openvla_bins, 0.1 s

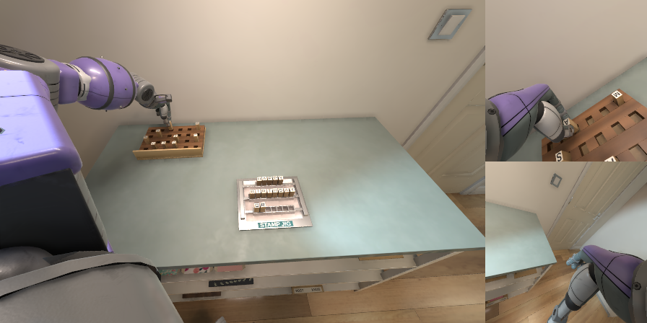R 434 158 138, 0 68 74, 72 -51 47, 96, tips 15 -12 123, 21 106 124, 4 106 125, -13 107 122. L -303 -163 778, 0 68 74, 7 74 -67, 2, tips 15 -34 124, 16 -59 125, 6 -44 70, -10 -40 61. Base. Head 46 47. Camera 525, 0 -68 -74

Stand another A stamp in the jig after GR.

128 128 128 128 128 128 255 128 128 128 128 128 128 128 128 128 128 128 128 129 121 119 128 129 129 0 128 128 128 128 128 128 128 128 128 128 128 128 128 128 128 128 128
